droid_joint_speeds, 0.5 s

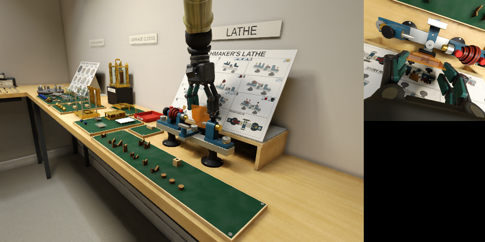R joints 125 12 32 81 -48 -55 44, 887 -110 148, 10 -8 -99, 9 99 -7, 79. Torso joints 690. Base. Camera 312 -523 305, 72 63 -29, 67 -74 3

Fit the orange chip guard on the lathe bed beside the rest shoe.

[0.00, 0.00, 0.00, 0.00, 0.01, -0.01, 0.00, 0.38, 0.000, 0.000, 0.000, 0.000]
